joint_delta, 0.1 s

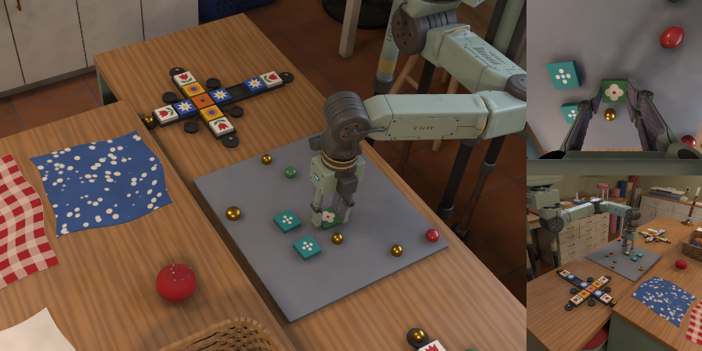R joints -70 99 82 104 79 95 74, 694 142 31, 0 0 -100, -95 32 0, 39. Torso joints 552. Camera 1446 625 1054, -52 -45 -73, -70 72 5

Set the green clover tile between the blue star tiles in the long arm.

R502512485496485512502491
